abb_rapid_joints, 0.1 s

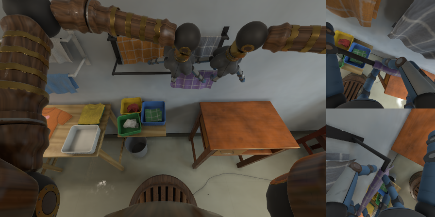R joints 66 106 -88 131 75 -69 -89, 651 -269 422, 49 0 -87, -82 33 -47, 26, tips 0 -28 179, 146 0 157, 0 18 180, -146 0 158. L joints 18 107 -93 116 -106 85 80, 648 -71 421, 50 1 -87, 82 -33 47, 16, tips 0 19 180, 146 0 157, 0 -17 179, -146 0 157. Torso joints 406. Base. Head 0 54. Camera 110 -3 860, 58 0 -82, 0 -100 0
T_ROB_R: MoveAbsJ [66.5,106.2,-88.4,131.3,74.8,-68.8,-89.4], vmax, fine, tool0;
T_ROB_R: g_MoveTo 26.0;
T_ROB_R: Set_thumb [0.0,-28.0,179.1];
T_ROB_R: Set_index [146.3,0.0,157.1];
T_ROB_R: Set_middle [0.3,17.6,179.6];
T_ROB_R: Set_ring [-145.8,0.0,157.5];
T_ROB_L: MoveAbsJ [18.4,106.8,-93.2,115.6,-106.2,84.9,80.5], vmax, fine, tool0;
T_ROB_L: g_MoveTo 16.0;
T_ROB_L: Set_thumb [0.0,18.7,180.0];
T_ROB_L: Set_index [146.2,0.0,157.2];
T_ROB_L: Set_middle [-0.4,-16.9,178.9];
T_ROB_L: Set_ring [-146.2,0.0,157.4];
Set_torso [406.0];
Set_base [0.0,0.0,0.0];
Set_head [-0.1,54.5];

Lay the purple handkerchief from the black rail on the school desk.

T_ROB_R: MoveAbsJ [66.4,106.3,-88.4,131.1,74.8,-68.8,-89.5], vmax, fine, tool0;
T_ROB_R: g_MoveTo 20.2;
T_ROB_R: Set_thumb [0.0,-28.1,179.1];
T_ROB_R: Set_index [147.2,0.0,156.6];
T_ROB_R: Set_middle [0.3,10.6,178.6];
T_ROB_R: Set_ring [-146.1,0.0,157.3];
T_ROB_L: MoveAbsJ [18.4,106.8,-93.1,115.6,-106.2,84.8,80.4], vmax, fine, tool0;
T_ROB_L: g_MoveTo 1.0;
T_ROB_L: Set_thumb [0.0,16.7,179.0];
T_ROB_L: Set_index [146.0,0.0,157.1];
T_ROB_L: Set_middle [-0.4,-11.9,178.9];
T_ROB_L: Set_ring [-145.8,0.0,157.8];
